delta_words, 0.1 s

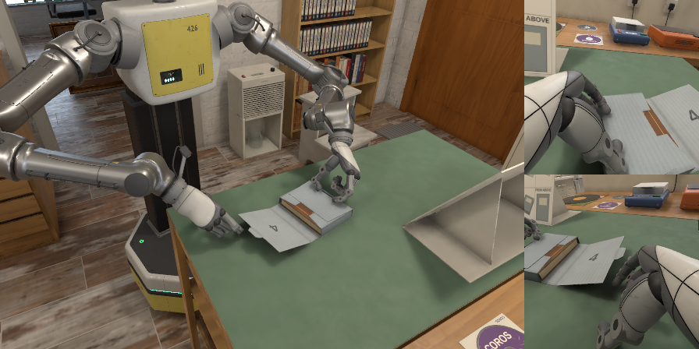R -69 616 657, 48 79 39, 64 0 -77, 38, tips 13 14 127, 16 88 129, 7 47 80, -11 43 71. L 176 596 738, -53 74 -41, -63 -1 78, 26, tips 15 -21 123, 17 -81 124, 7 -47 80, -11 -43 71. Base. Camera 630, 1 58 81, 100 -2 0

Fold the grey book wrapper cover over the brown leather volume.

R right 4 away 3 open 1t500500500m500500500r500500500 L down 4 tipaway 0 open 2t499503501i500500499m500500500r500500501 B500500500
